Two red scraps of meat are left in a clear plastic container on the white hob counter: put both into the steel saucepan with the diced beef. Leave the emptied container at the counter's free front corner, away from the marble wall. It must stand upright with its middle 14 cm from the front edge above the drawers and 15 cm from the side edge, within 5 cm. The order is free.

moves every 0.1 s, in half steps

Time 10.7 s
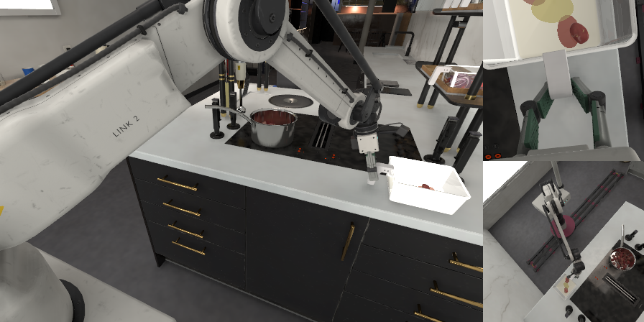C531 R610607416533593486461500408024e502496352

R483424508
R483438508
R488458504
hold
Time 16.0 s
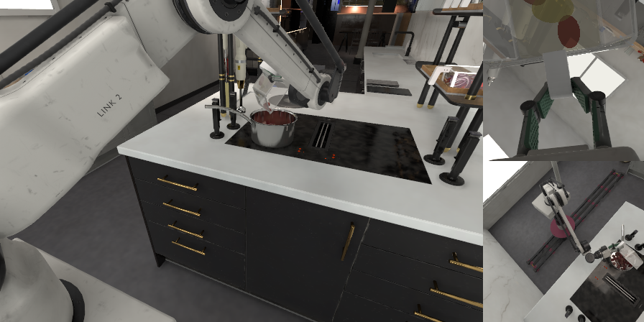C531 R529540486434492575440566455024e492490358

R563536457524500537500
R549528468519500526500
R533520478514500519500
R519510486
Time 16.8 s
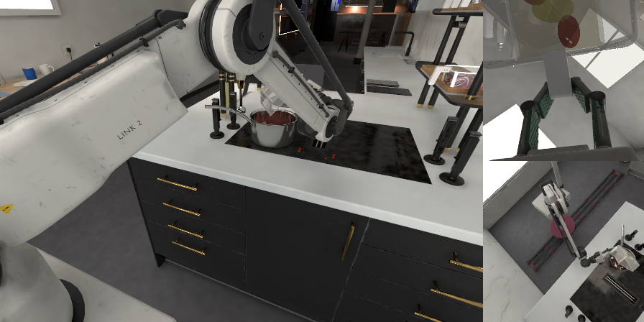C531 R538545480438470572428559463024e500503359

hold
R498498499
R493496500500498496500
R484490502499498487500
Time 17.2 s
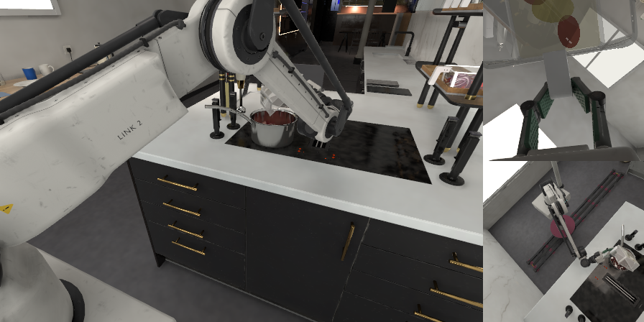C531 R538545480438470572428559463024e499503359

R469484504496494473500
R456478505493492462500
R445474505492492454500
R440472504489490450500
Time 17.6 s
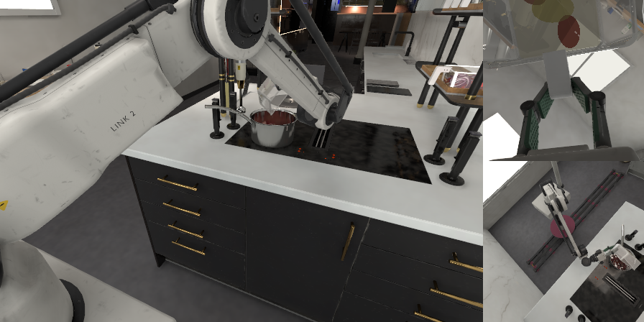C531 R533543480432483571440569459024e496496358

R434474503489490450500
R431476503488490449500
R427478503490490449500
R424478503490490449500
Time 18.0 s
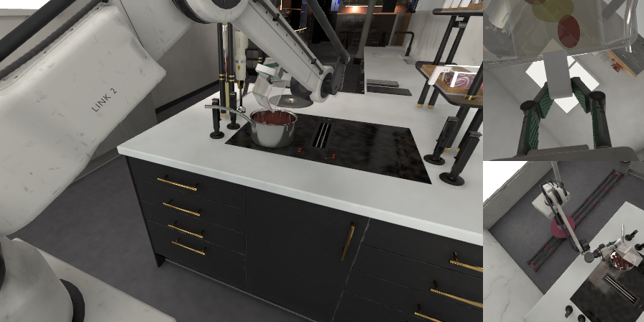C531 R522539481427508568463579451024e489483355

R422480502490490449500
R418482502488490449500
R416484501489490447500
R412486500489490447500
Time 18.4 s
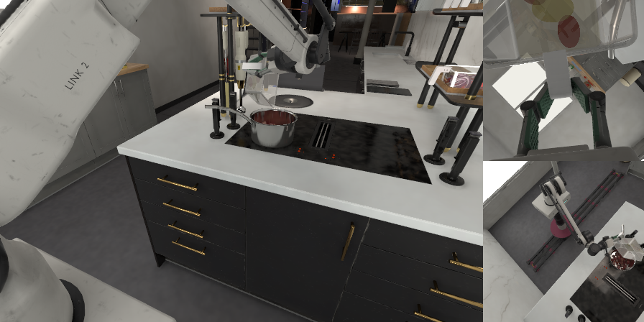C531 R511537482428529563485582445024e479471352

R411488502490490449500
R406492501490490449500
R405492500489490450500
R402494501490490449500
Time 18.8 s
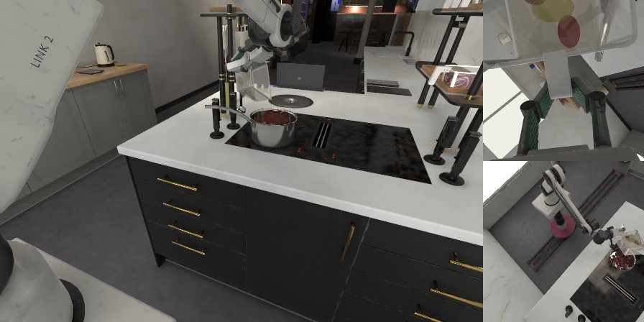C531 R495535482438555556514578439024e466460348

R400496500489490447500
R396500499489490447500
R394502498489490447500
R391504499490490449500
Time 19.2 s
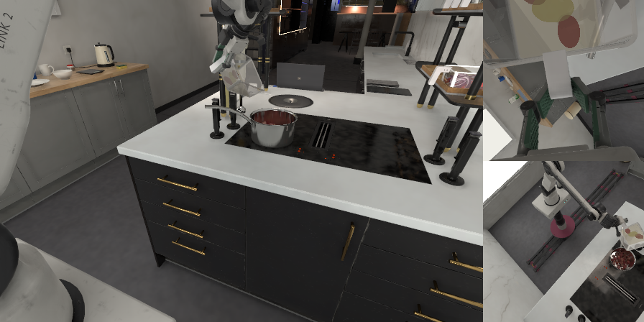C531 R479535482453574549538566435024e454452343

R387506498490490449500
R384510499489488450500
R381514499489488450500
R381520499489486450500
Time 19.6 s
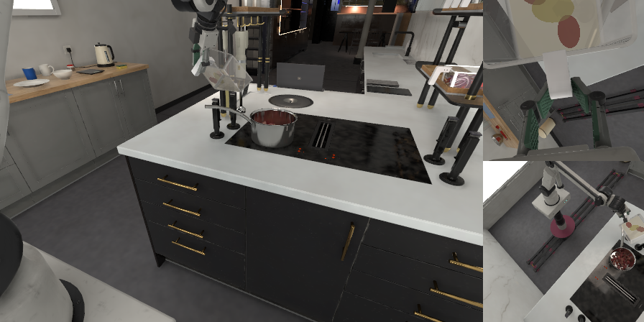C531 R464536482470586542555552434024e442447340

R378524497490484449500
R375528498492482450500
R372536499494478451500
R372544499493476452500
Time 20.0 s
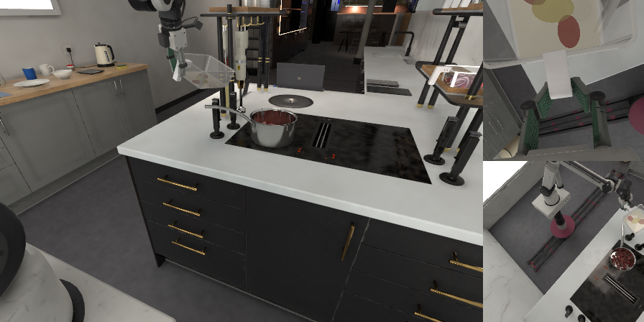C531 R442541482494594535574528438024e431446340

R372556499493474455500
R372566499496472459500
R377580499498470466500
R384592499500470471500
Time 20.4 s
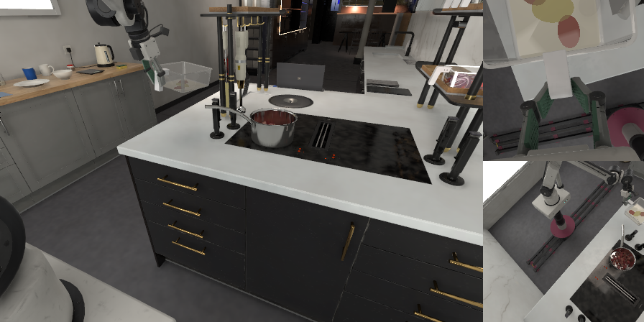C531 R422551482511594532586507450024e422448344

R396608499500472481500
R408620498499474490500
R425632499499478497500
R442638498500482500500
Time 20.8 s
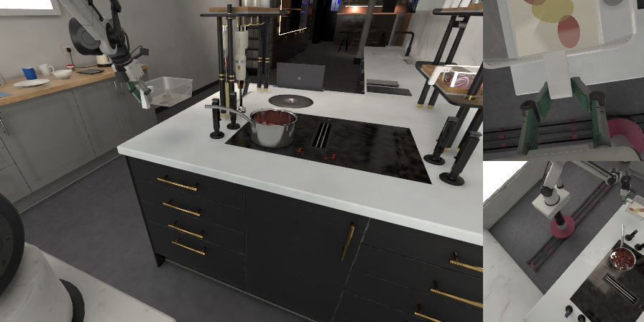C531 R407569482514593534593500463024e415454352

R458644499500486500500
R469646499500490500500
R478646500
R486640500
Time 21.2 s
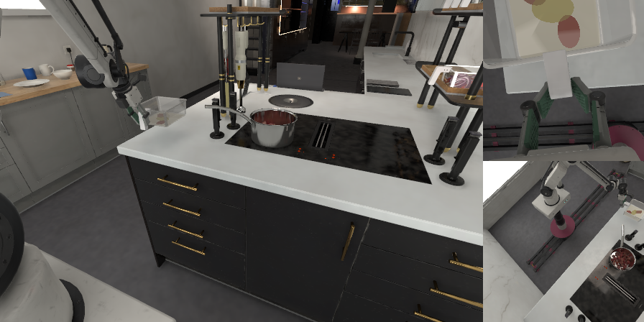C531 R401592482511593534595500469024e411463363

R493622500
R497602498
R499574497
R499550497
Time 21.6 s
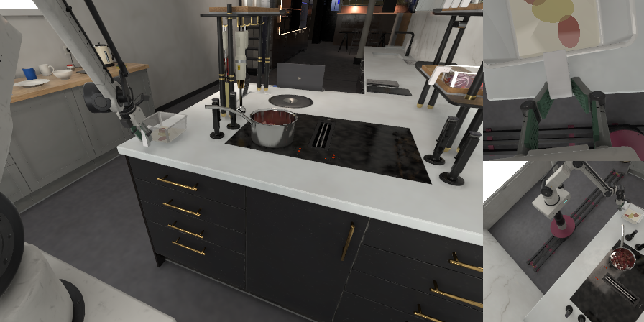C531 R400608482511593534595500469024e410473371

R500526500
R500512500
hold
hold
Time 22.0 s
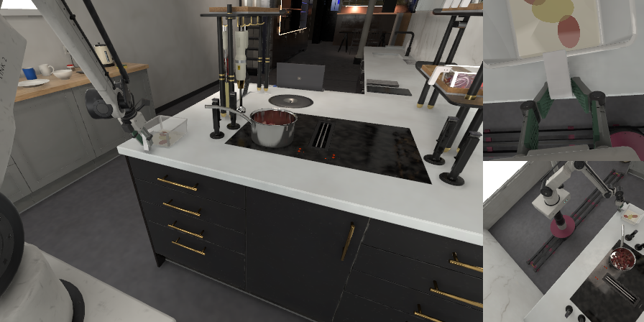C531 R400613482511593535595500469024e409475373

hold
R500500500500500500521
hold
hold
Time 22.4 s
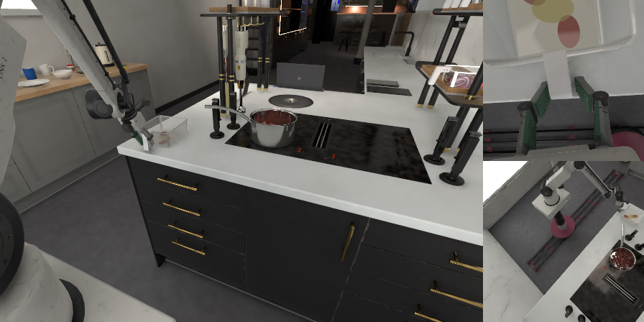C531 R400613482511593535595500469042e409475373

hold
R500498500500500500540
R499486494500500500540
R496470488500500500540
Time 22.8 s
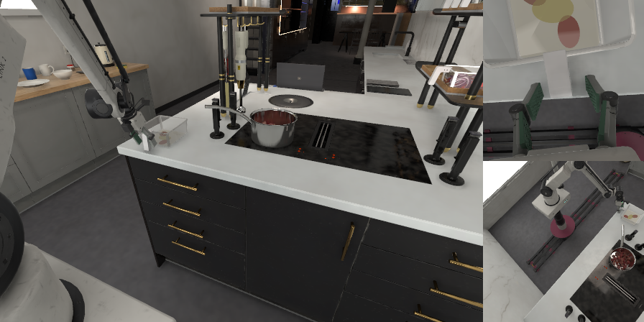C531 R400612482511593535595500469071e409474373

R491442470500500500540
R486416455500500500540
R481398438500500500534
R477392428
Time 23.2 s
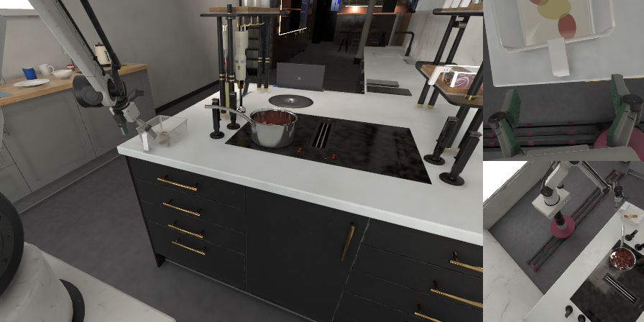C531 R398600475511593535595500469126e409465365

R475400424
R478414427
R481436440
R488456456
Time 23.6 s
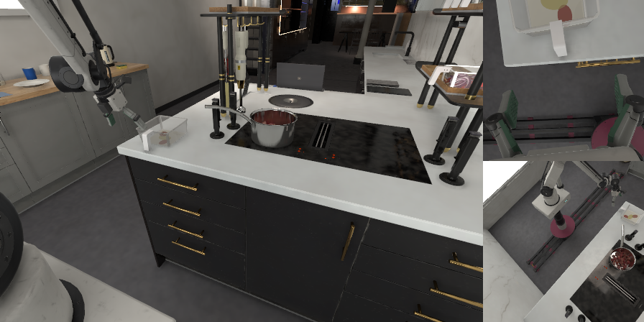C531 R394586464511593535595500469126e410454351

R492476476
R496488488
hold
hold
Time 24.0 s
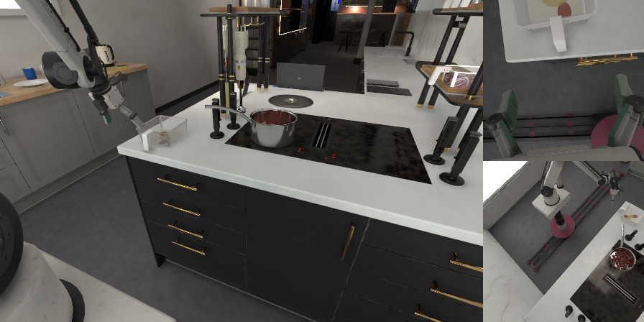C531 R393584462511593535595500469126e410451347

hold
hold
hold
hold
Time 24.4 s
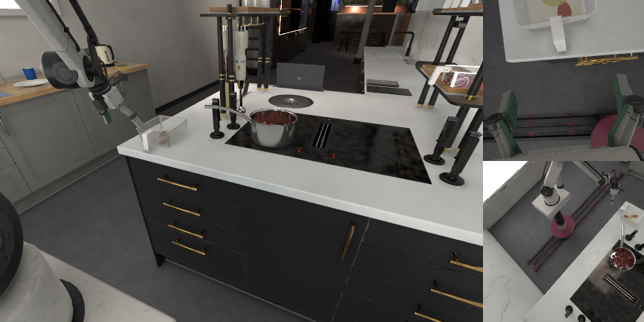C531 R393584462511593535595500469126e410451347

hold
hold
hold
hold
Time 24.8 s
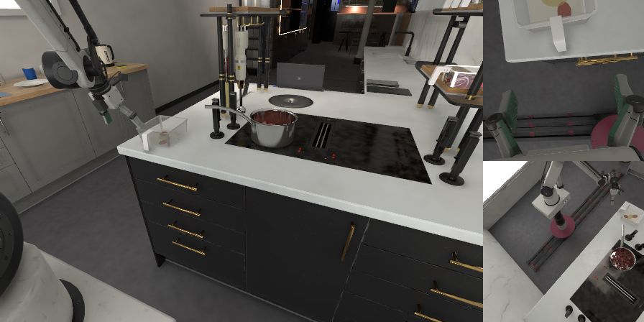C531 R393584462511593535595500469126e410451347

done
